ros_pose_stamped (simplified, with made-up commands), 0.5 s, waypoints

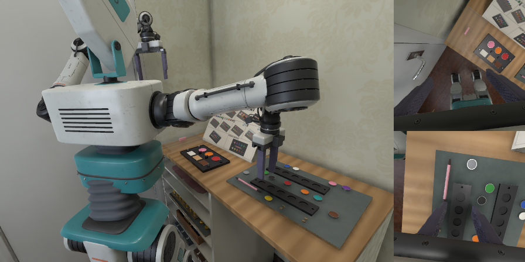R 192 -507 77, 1 1 -100, 77 -64 0, 59. L 439 37 435, 0 0 -100, 0 -100 0, 128. Base. Camera -470 -430 480, 91 26 -33, 25 -97 -7
right_pose: {position: {x: 0.1919, y: -0.5075, z: 0.0768}, orientation: {x: -0.905, y: -0.425, z: -0.006, w: 0.003}}
right_gripper: {position: 0.0591}
left_pose: {position: {x: 0.4392, y: 0.0371, z: 0.4353}, orientation: {x: -1.000, y: 0.000, z: 0.001, w: 0.000}}
left_gripper: {position: 0.1280}
base: {forward: 0.0000, left: 0.0000, turn_left: 0.000}

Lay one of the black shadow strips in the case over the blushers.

right_pose: {position: {x: 0.1532, y: -0.5580, z: 0.0517}, orientation: {x: -0.904, y: -0.427, z: -0.002, w: 0.000}}
left_pose: {position: {x: 0.4388, y: 0.0380, z: 0.4355}, orientation: {x: -1.000, y: -0.001, z: 0.000, w: 0.000}}
